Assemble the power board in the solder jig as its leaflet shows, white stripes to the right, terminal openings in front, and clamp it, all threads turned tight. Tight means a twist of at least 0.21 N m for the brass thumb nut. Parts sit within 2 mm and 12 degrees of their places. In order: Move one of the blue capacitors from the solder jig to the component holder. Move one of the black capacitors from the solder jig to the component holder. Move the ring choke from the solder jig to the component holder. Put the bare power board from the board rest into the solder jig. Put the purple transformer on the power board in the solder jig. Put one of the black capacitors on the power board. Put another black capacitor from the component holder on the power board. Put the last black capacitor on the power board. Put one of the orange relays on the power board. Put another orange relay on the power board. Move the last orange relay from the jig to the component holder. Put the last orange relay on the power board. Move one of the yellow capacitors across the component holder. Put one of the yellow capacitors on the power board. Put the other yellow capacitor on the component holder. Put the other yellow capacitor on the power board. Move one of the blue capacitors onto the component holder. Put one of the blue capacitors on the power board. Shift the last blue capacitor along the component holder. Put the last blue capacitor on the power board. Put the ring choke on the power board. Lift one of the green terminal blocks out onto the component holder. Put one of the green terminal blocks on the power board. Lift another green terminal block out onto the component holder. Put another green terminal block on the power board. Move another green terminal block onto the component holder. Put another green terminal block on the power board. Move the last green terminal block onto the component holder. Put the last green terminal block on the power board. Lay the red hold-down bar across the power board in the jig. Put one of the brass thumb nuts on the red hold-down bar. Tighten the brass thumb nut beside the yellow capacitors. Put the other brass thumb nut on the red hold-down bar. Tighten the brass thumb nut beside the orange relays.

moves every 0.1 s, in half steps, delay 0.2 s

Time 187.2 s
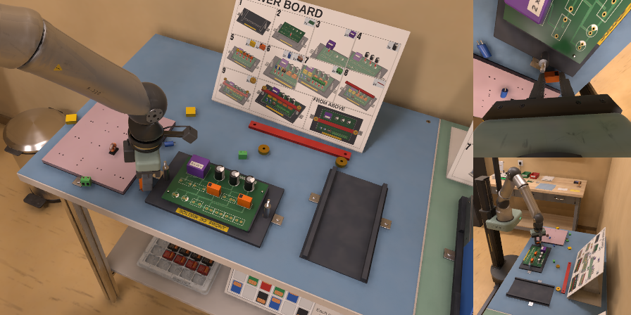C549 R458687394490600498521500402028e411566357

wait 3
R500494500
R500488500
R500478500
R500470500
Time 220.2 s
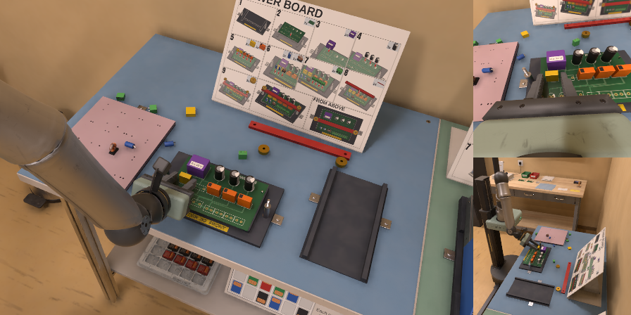C549 R480682393533550580593500462034e425570335

hold
R500494500
R500488500
R500478500
R500470502500498500500
R500464506496484500500
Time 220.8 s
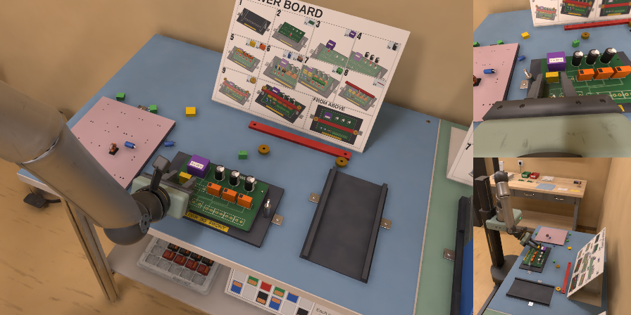C549 R480679393533550580593500462034e423568335

R501464510492470501500
R501468516490462503500
R500470526486454503505
R499474538480446503500
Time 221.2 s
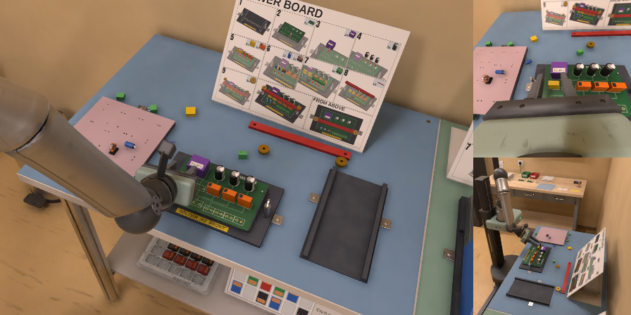C549 R480671395516554582598500481034e420565334

R497478548474442500500
R498482556466438496500
R497484564463436491500
R497490570461436485500
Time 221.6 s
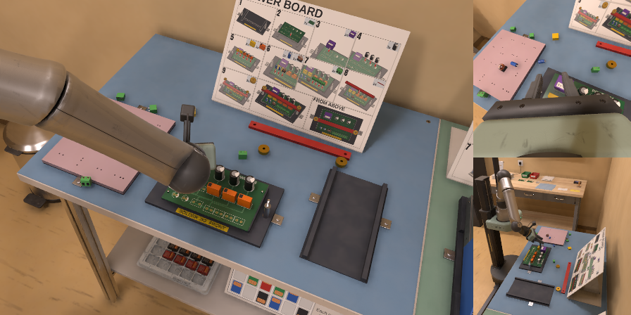C549 R480667403486567573598500518039e421568339

R497494572459438479500
R497498572458442471500
R499502572460444465500
R499504574463446459500
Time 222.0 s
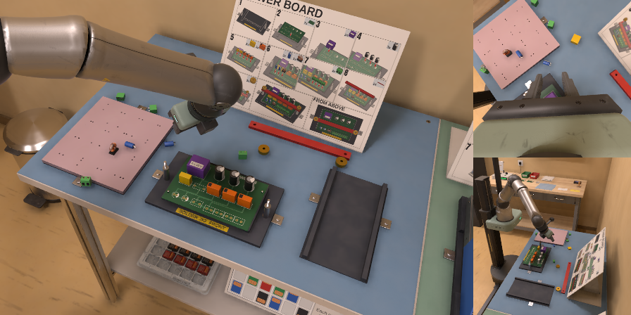C549 R479665421470590532575501566039e422578362

R499508574465448453500
R495514572472450450500
R497520570476450446500
R499524566482450443500
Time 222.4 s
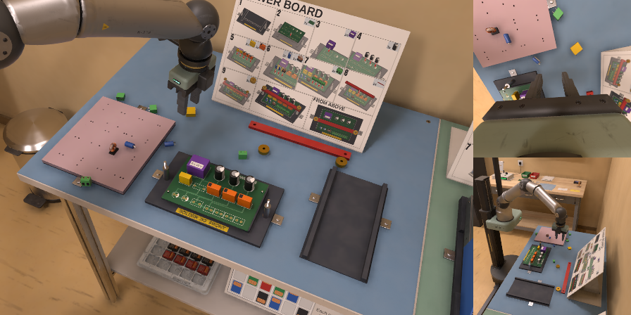C549 R479666435492600502548502588039e416584377

R497532562488452441500
R498540552492454441500
R497544542498458448500
R498542526501468460500
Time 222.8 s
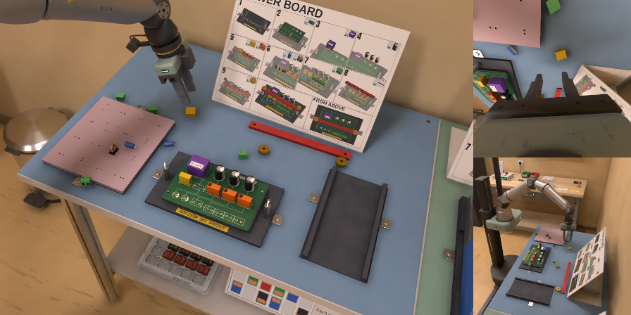C549 R478673451541591495509501600039e397585393

R499536510502478474500
R500528502501488486500
R500516498500496494500
R500508498500498498500
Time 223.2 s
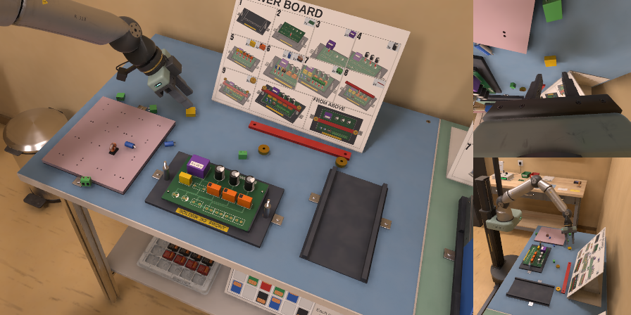C549 R478680455559580505492500600039e388586398

hold
hold
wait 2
R500510498
R500518498
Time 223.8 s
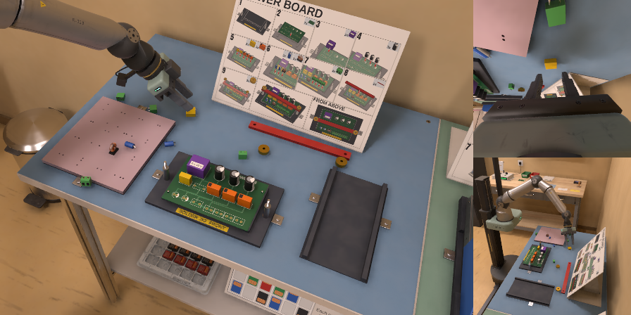C549 R478681455561579506490500600039e386587399

R502526498
R500530500
R500524500
R500514500
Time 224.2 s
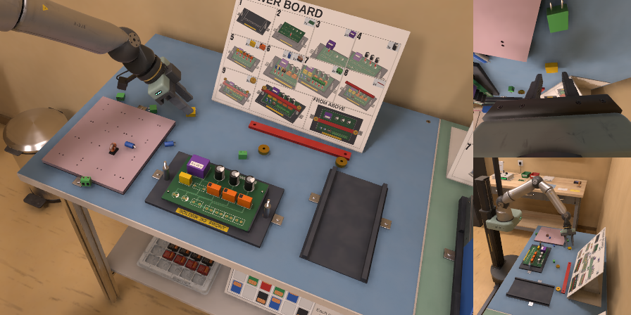C549 R478686454561579506490500600039e386590401

hold
hold
R500500500500500500461
hold
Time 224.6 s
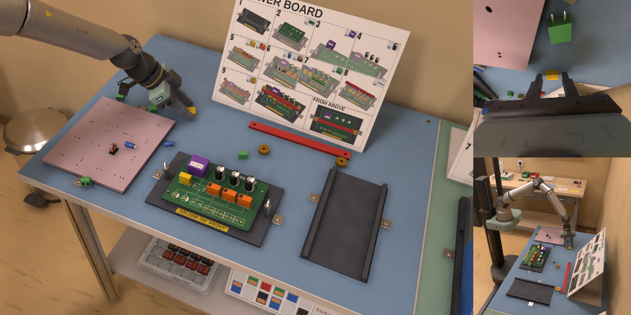C549 R478689454561579506490500600039e386591401

hold
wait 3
R498496500502500502500
R496490500502502506500
R492482499505504514500
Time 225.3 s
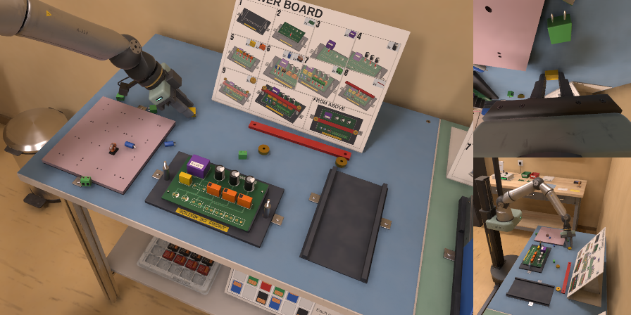C549 R478688454561579506490500600025e387591401

R484478499508504525500
R464472499511506539500
R442472500514510551500
R422474498518514561500
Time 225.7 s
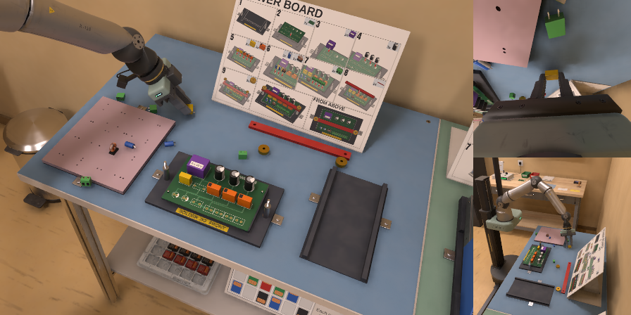C549 R476685454552585507493496600025e391586396

R406480497517514569500
R398486499515514575500
R394490498512516577500
R394496498510516577500
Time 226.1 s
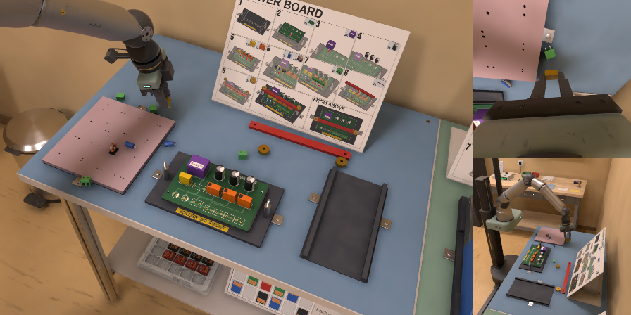C549 R457679454506598517510483598025e407578380

R398500499509514575500
R410506499505512571500
R422510498503510566500
R444514498500508556500
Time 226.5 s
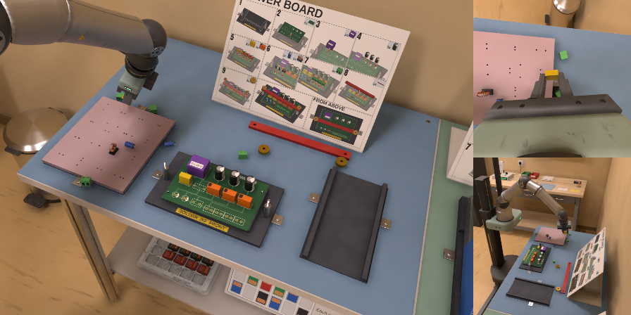C549 R435678453456586526530487595025e418582374

R466516500499506544500
R482514501500502526500
R494512500501502512500
hold
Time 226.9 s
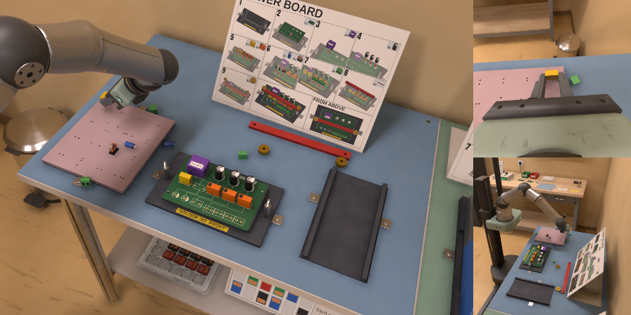C549 R424681453429564529537500593025e426592374

hold
R498502500
hold
hold
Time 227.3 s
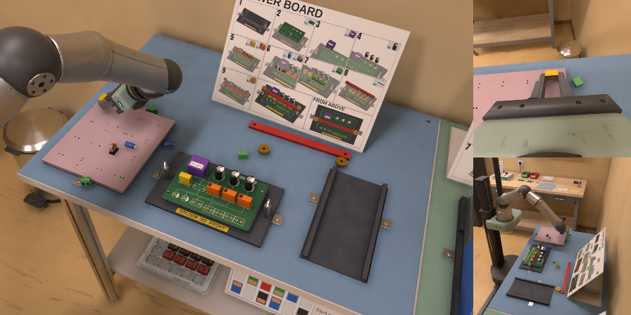C549 R424682453427562530538500593025e427593374

hold
R504500500
R506500498
hold
R500502500
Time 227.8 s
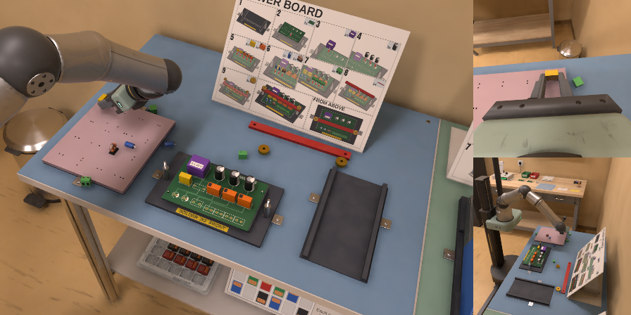C549 R424682453427562530538500593025e427593374

hold
R500504500
R500504500
R500504500
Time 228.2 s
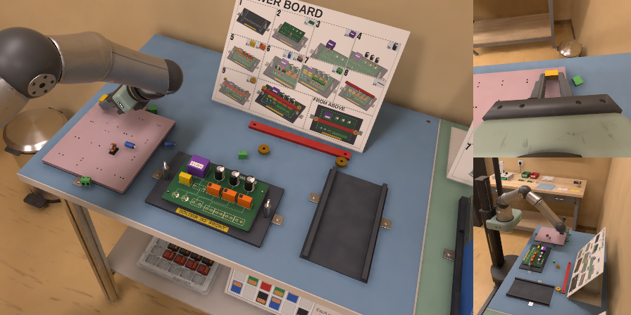C549 R424683453427562530538500593025e427593374

R500502500
hold
hold
R500502500
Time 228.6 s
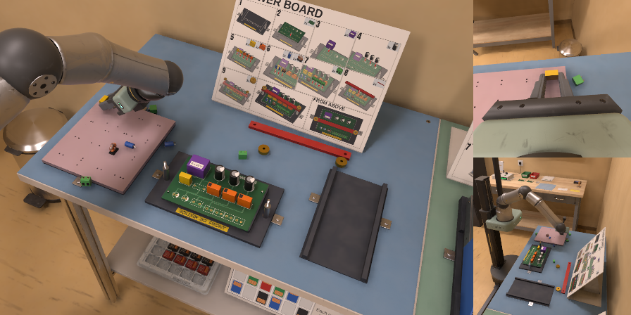C549 R424683453427562530538500593025e428594374

R500504500
R500504500
R500504500
hold
R500500500500500502510
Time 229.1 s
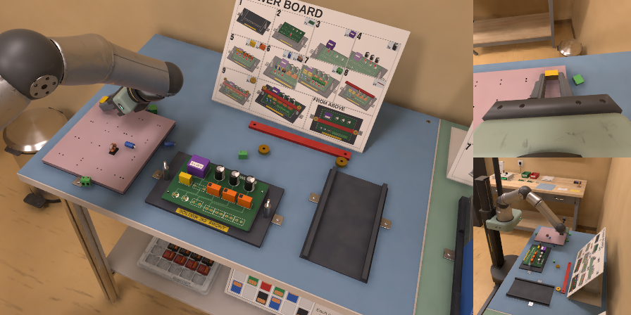C549 R424684453427562530538500593025e428594374

R500500500500500500509
hold
R500500500
hold
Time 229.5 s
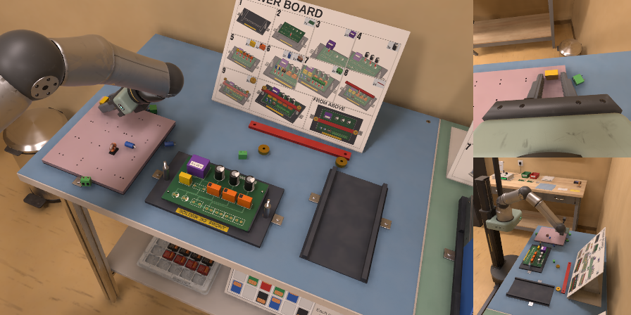C549 R424684453427561530538500593034e428595374

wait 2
R500494500
R500488500
R500480500
R500474500502498498500
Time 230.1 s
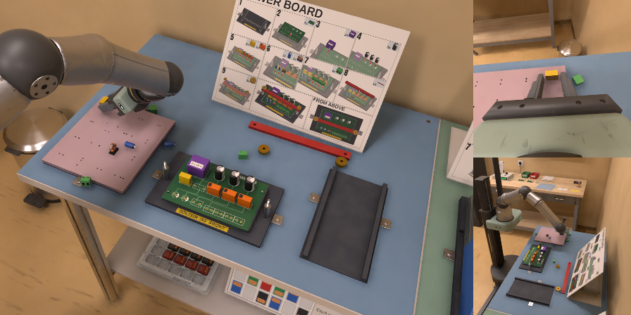C549 R424683453427562530538500593034e428594374

R500468500509488487500
R500466500516476471500
R498470502523464460500
R498478500525456454491e466456494
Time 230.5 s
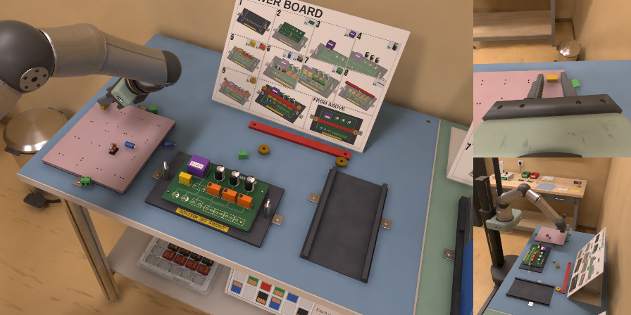C549 R424677453432568527529490595034e424588373

R498486500524450452500e464460495
R498490500520446449500e460464501
R498494502516444451500e458468505
R498496502513442455500
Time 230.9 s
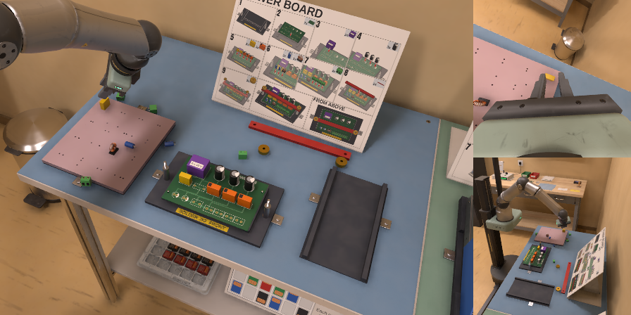C549 R424673453451585519484470594025e416579372

R498500500509442457500
R498504500505440458500
R498506502501440460500
R500510500497440464500
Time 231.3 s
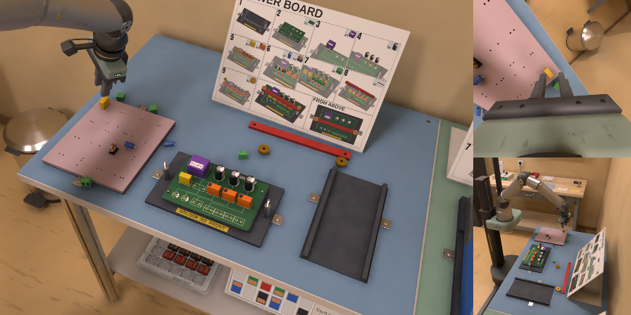C549 R423673453476597509436477573025e407573374

R500512500494448469500
R500514500494460475500
R498512502497476486500
R500510500498490494500
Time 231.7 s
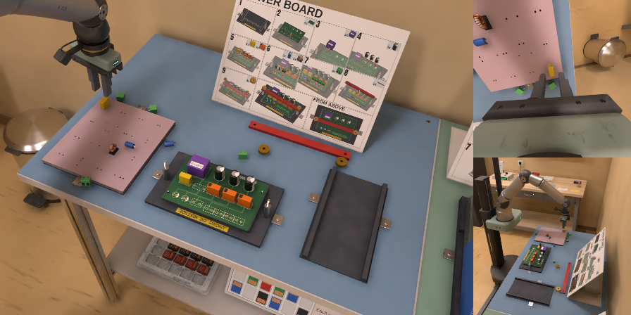C549 R423675453495600501411495545025e402572377

hold
hold
R498500500500500500500
hold
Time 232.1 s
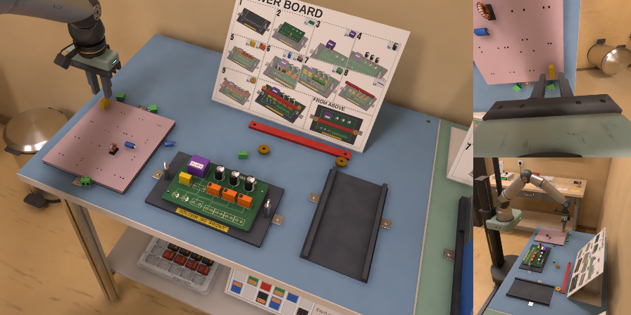C549 R423677453500600500407500538025e400573379

R500500500
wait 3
R500508500
R502518498
R502526498
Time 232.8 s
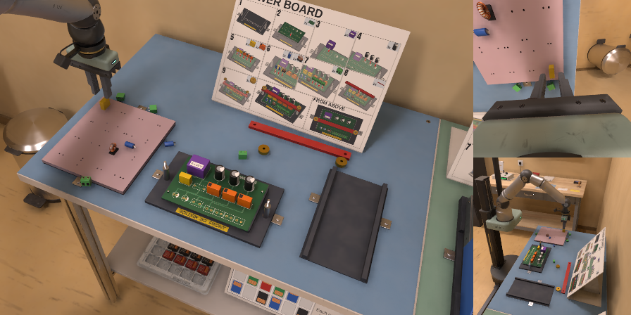C549 R423677453500600500407500538025e400573379

R502530500
R500524500
R500512500
R500504500
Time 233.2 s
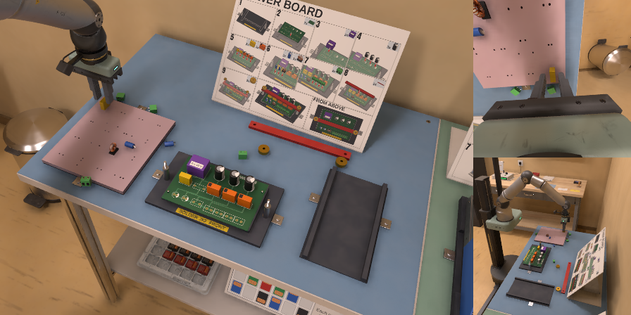C549 R423683453500600500407500538025e401575381

hold
hold
R500500500500500500475
hold
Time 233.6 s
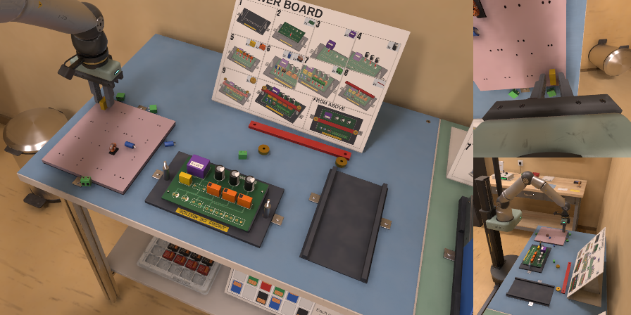C549 R423684453500600500407500538025e401575381

hold
hold
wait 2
R500494500
R500488500
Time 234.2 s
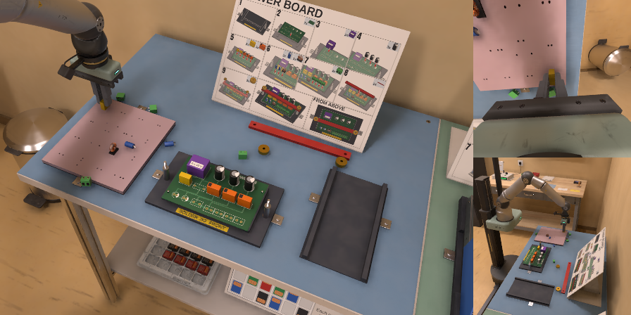C549 R423684453500600500407500538011e401575381

R502480498500506500500
R509474493500512500500
R520470479500522500500
R535470466500532500500
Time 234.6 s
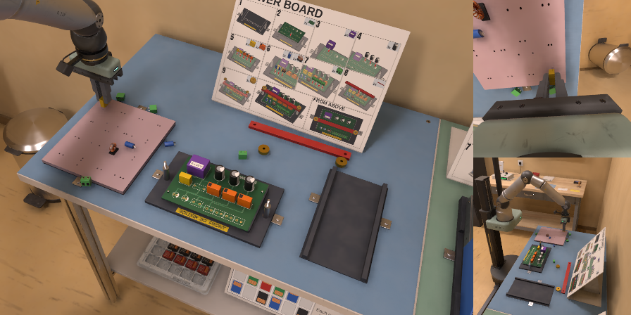C549 R424680453500600500409500542011e400573379

R550470451500540500500
R563472436500546500500
R576476425500550500500
R582482422500550500500
